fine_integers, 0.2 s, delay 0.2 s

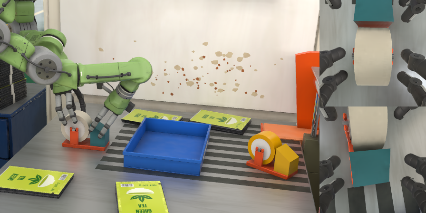R 309 32 85, -45 32 -83, 34 92 17, 87, tips 18 -52 147, 18 52 147, -18 52 147, -18 -52 147. L 213 56 103, 27 -7 -96, -24 -97 0, 75, tips 18 46 147, 18 -45 147, -18 -45 147, -18 45 147. Camera 350 -1641 721, 8 94 -32, 100 -7 4
30909,3219,8472,-3868,-25618,-3569,8729,1842,-5162,14671,1842,5167,14686,-1842,5168,14686,-1842,-5189,14689,21339,5631,10282,30545,-3719,4371,7537,1842,4598,14697,1842,-4539,14650,-1842,-4539,14650,-1842,4541,14651

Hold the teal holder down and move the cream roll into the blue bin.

30416,3368,5402,-3893,-25672,-3603,8765,1842,-5126,14661,1842,5200,14684,-1842,5200,14684,-1842,-5176,14682,21498,5578,9451,30540,-3715,4379,7535,1842,4580,14698,1842,-4575,14651,-1842,-4575,14651,-1842,4576,14651
